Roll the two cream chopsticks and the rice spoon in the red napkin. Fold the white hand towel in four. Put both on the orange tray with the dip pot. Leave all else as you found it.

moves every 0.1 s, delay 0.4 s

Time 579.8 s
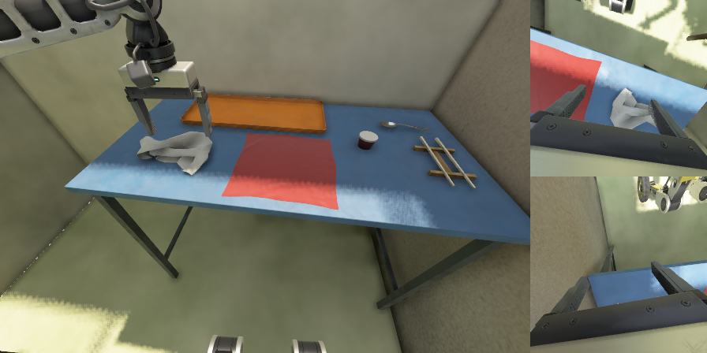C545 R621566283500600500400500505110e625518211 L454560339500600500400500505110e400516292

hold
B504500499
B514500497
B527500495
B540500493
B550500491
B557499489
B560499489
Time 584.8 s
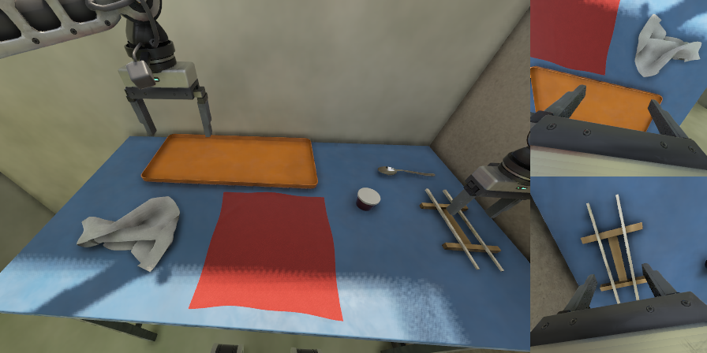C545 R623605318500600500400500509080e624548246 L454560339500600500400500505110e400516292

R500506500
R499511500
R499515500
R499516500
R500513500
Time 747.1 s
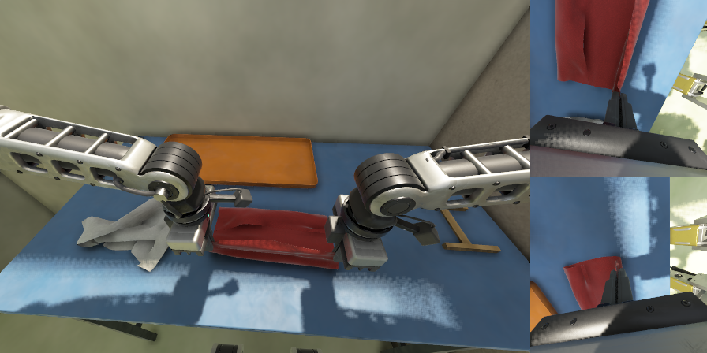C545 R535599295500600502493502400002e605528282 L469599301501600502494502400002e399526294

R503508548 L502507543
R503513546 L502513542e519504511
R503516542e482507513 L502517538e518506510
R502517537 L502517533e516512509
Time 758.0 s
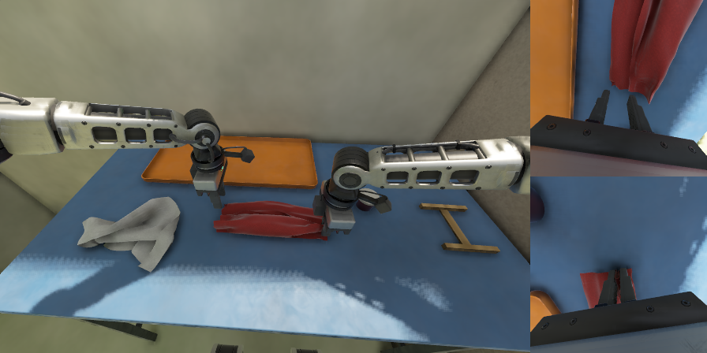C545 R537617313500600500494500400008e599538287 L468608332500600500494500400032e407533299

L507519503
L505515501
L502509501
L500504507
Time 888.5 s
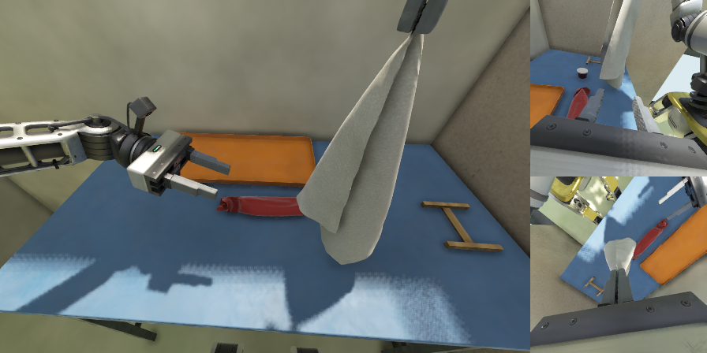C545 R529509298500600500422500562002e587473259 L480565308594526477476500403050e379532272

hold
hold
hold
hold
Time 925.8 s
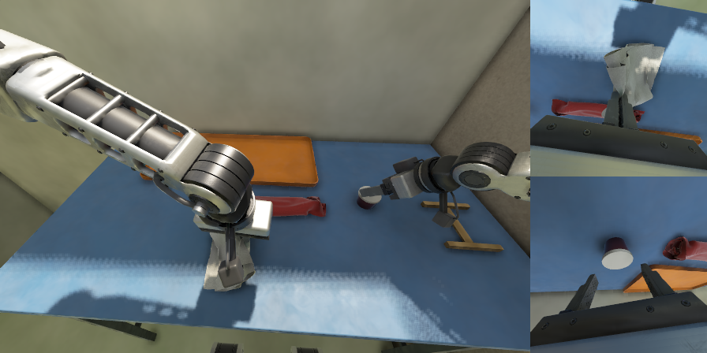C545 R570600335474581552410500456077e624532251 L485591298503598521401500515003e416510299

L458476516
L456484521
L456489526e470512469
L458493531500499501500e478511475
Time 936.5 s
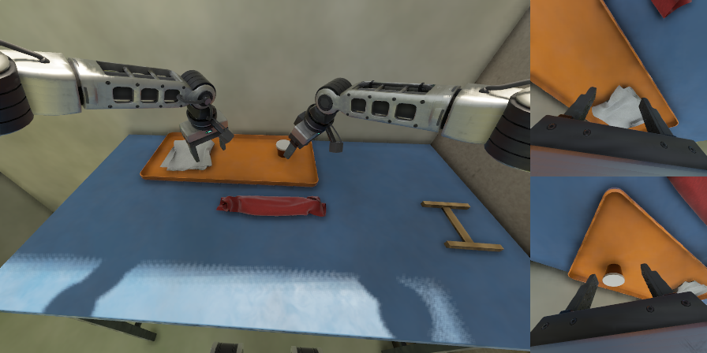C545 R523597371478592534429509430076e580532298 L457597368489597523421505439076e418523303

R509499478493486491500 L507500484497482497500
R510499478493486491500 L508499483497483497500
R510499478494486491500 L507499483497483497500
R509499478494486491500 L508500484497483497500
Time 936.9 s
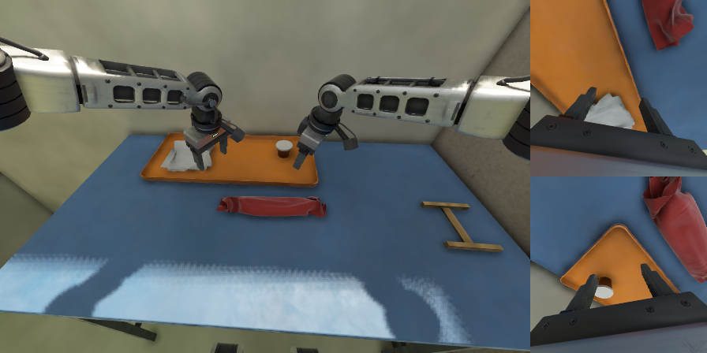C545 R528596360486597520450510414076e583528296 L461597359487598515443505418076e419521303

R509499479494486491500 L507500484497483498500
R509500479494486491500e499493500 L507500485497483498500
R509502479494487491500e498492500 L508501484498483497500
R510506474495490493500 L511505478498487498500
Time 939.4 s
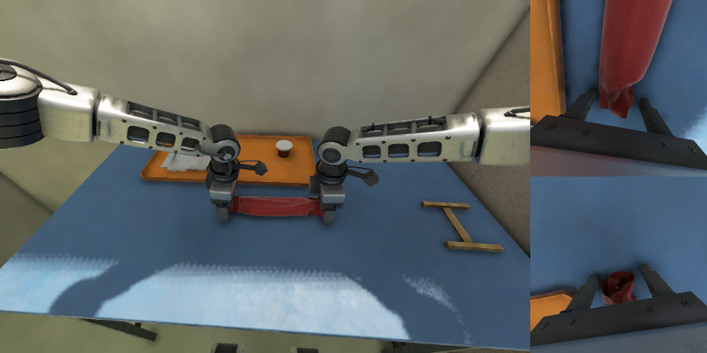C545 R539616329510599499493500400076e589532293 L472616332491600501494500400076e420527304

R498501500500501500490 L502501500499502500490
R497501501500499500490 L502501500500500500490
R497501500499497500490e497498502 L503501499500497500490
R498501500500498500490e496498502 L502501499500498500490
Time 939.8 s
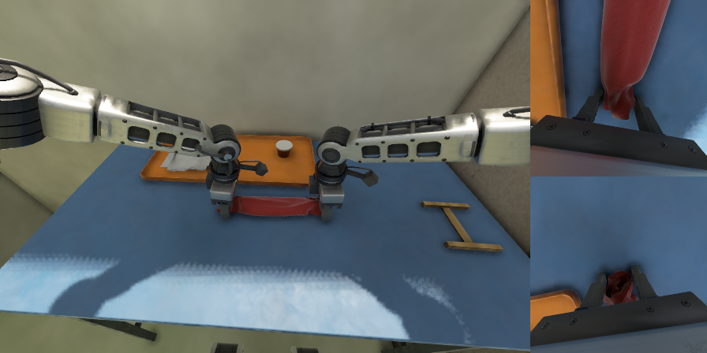C545 R539616329510599499491500400036e589532294 L473616332491600501492500400036e420527304

R499501500500499500492 L502501499500500500490
R499501499500500500493 L501501499500500500493
hold
R499501500499500500497
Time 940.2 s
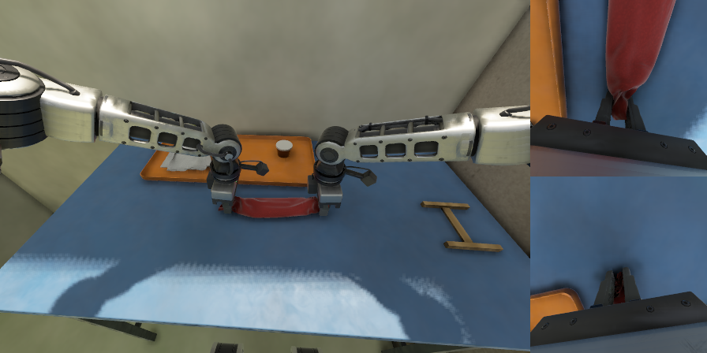C545 R538616329511599499493500400016e588532294 L473616332491600501493500400020e420527304

hold
R500501500500500501500 L500501501500500499497
L500501500500500499505
hold
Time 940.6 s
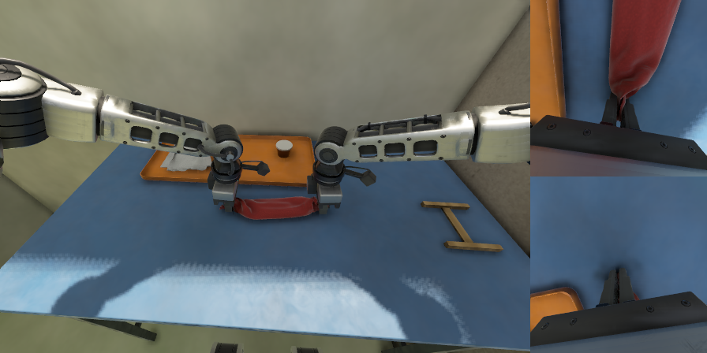C545 R538616329511599500493500400005e588532294 L473616332491600501494500400007e421527304

R500501500500500500509
hold
hold
hold
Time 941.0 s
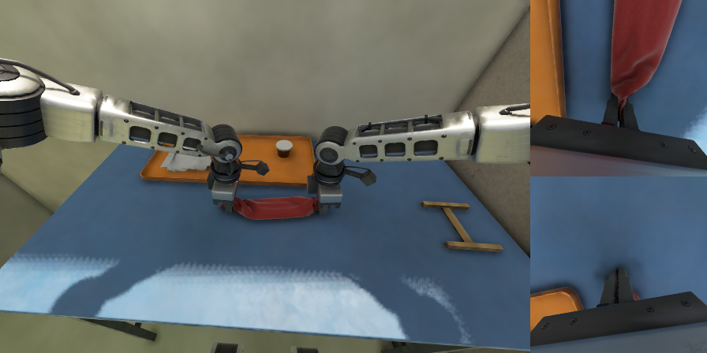C545 R538616329510599499493500400004e588532294 L473616332492600501494500400005e420527304

hold
R500500500
R500496500 L500497500
R500491501 L500491501
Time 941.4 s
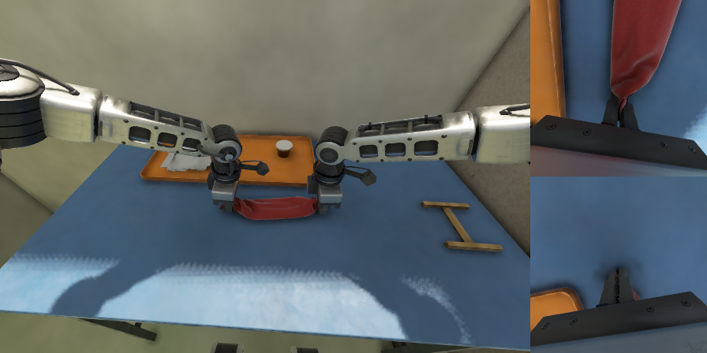C545 R538616329510599499493500400005e588532294 L473616332492600501494500400006e420527304

R499484503 L499484503
R498480504 L498480504
R497481505 L498481505
R498485504 L498485504
R499491503 L499491503
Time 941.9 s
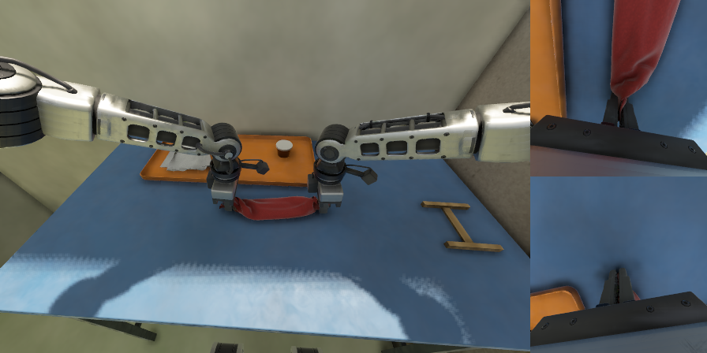C545 R538614329510599499493500400005e588531294 L473614331492600501494500400005e420526304

hold
hold
hold
R495496510501500500500 L496495510501500500500
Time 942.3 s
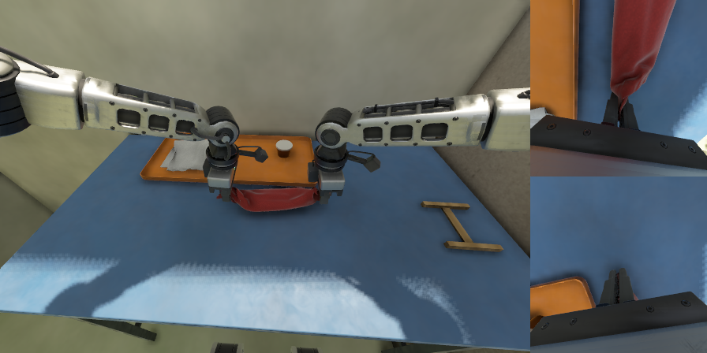C545 R537606331510599499493500400005e588527294 L473606333492600501494500400005e418523303

R491491522502500500500 L492491522502500500500e502494500
R489491533503500500500 L489491534503500500500e502497500
R487494541504499500500e472500511 L488493541504500500500e505502502
R487498545505499499500 L487498544505500500500
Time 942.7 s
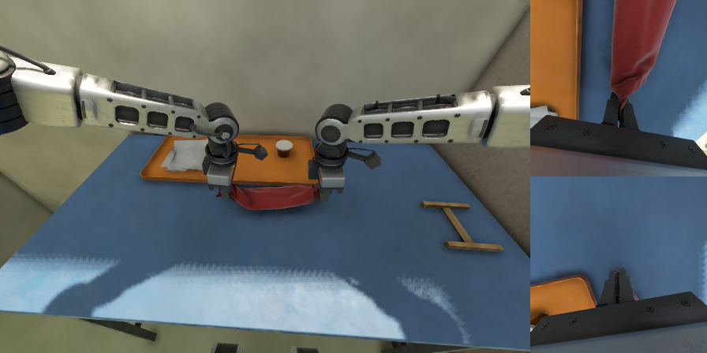C545 R537606332510599499493500400005e588527294 L472606334492600501494500400005e418522303

R488502545506500499500 L488503545505500500500
R491511543506500500500 L492512543505500500500
R494519539505500500500 L495519539506500500500
R497522530504500500500 L498522529
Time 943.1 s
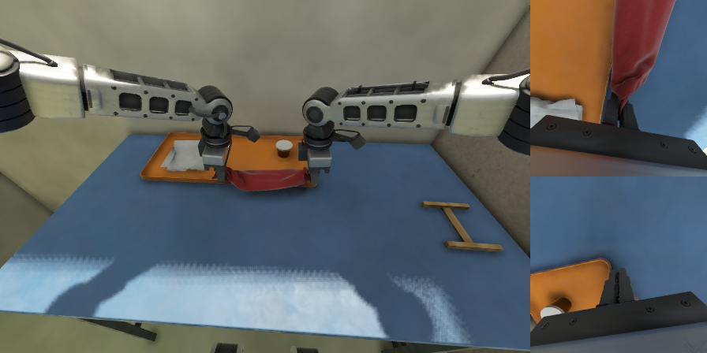C545 R531602350511599505494505400005e575528299 L467602352492599507494506400005e420523304

R500520519503500500500 L500520519503500499500
R501516512 L501515511
R500511507 L501510507
R500505504501500500500 L501506503
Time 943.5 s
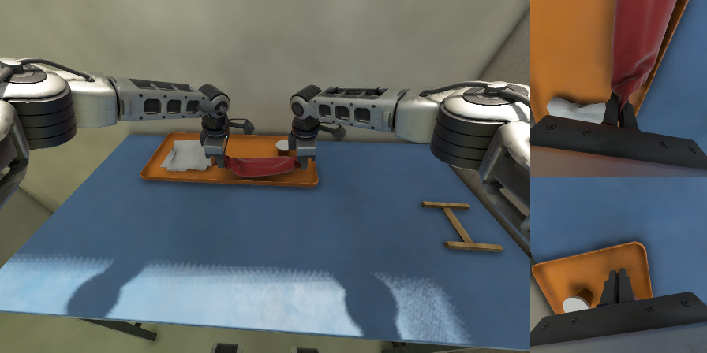C545 R529608365511599510494511401005e564534301 L464608367492599512494512401005e426529306

R500502501 L501502501
hold
hold
R500499500500500500529 L500499500500500500529
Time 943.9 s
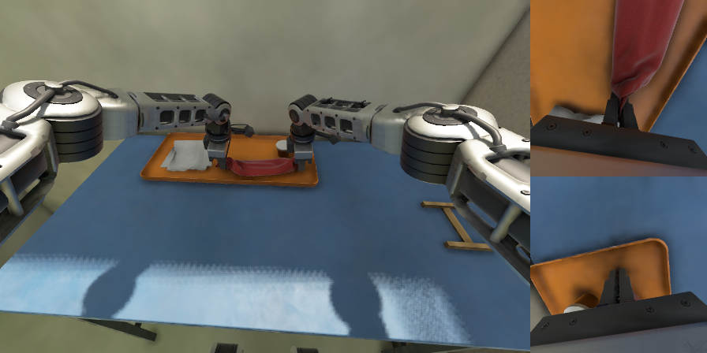C545 R529614370511599512494513401005e556541302 L464614372493599514494514401005e432535307

R500497500 L500497500
R500493500 L500493500
R501487499 L500487499
R501474497e509480502 L498474497
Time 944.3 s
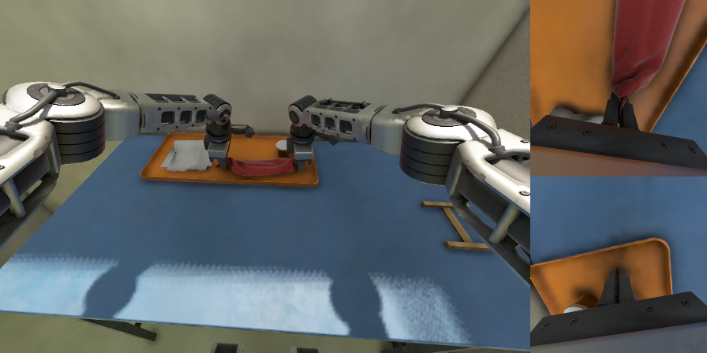C545 R529614370511599513494514401009e556541302 L464614372493599514494514401005e432536307

R502463493 L495463493
R507465480 L487465482
R512473466 L480473470
R515479459 L476479463
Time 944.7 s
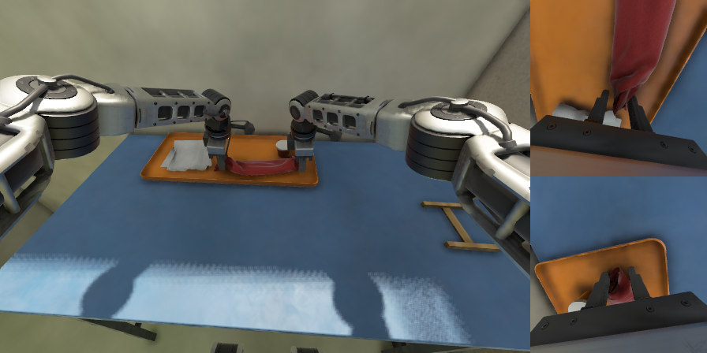C545 R529608369511599513494514401034e559536302 L464608372493599515494514401034e430531306

R515482457e540478485 L475483461
R515484456e536479483 L474485461e462482476
R515485457 L475485462
R513487463 L479486467
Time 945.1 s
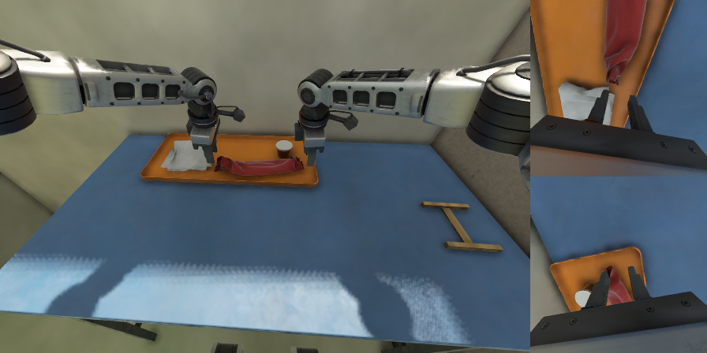C545 R533595356511598514494514401034e576525299 L456595360493599515494515401034e414520301

R510490472 L483491475
R505495485 L491496487
L497499496
R501501500
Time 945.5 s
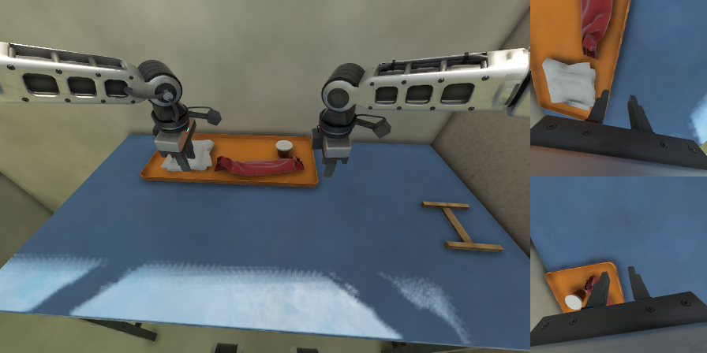C545 R539588338511598514494514401034e591517291 L446588344493599515494515401034e398514290

hold
hold
hold
hold
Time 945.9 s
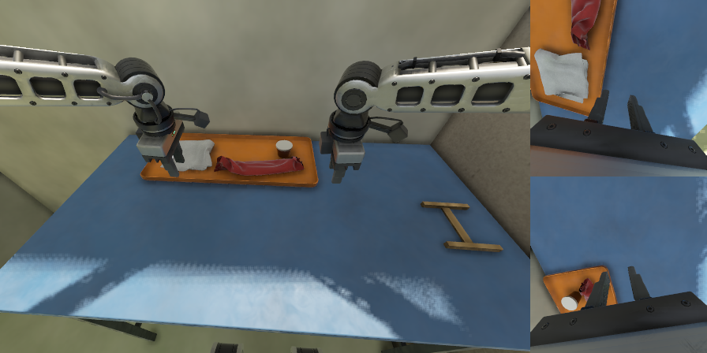C545 R541586334511598513493514401034e594516289 L444587341493599515494514401034e395513287

hold
hold
hold
hold
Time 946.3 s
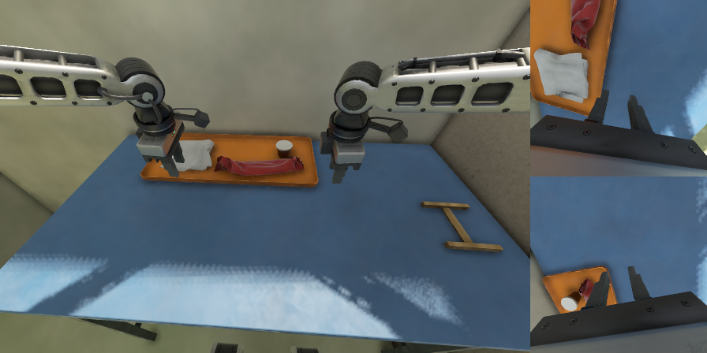C545 R541587334511599513493514401034e594517289 L444587341493599514494514401034e395514287

hold
hold
hold
hold
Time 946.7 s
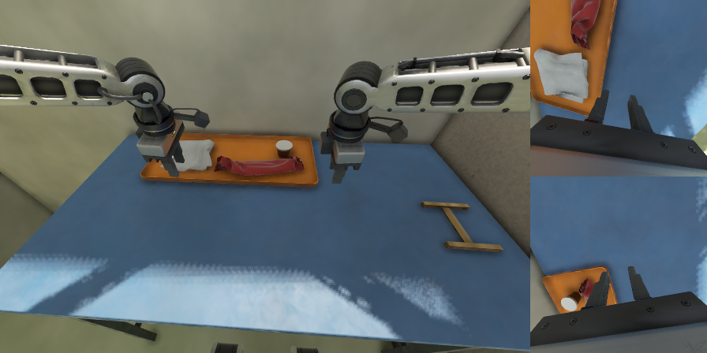C545 R541587334511599513493514401034e594517289 L444587341493599514494514401034e395514287

done
